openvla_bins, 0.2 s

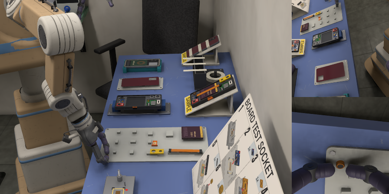R -120 189 1246, 43 74 52, -3 -56 83, 13, tips 0 -15 130, 0 15 131. L -205 -349 1581, 21 94 -29, -91 29 30, 126, tips 0 75 146, 0 -74 147. Base. Camera 800, -6 -86 -51

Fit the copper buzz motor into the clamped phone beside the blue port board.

128 128 128 128 128 128 23 128 130 129 128 126 128 128 128 128 128 128 128 255 128 128 128 128 128 128 128 128 128
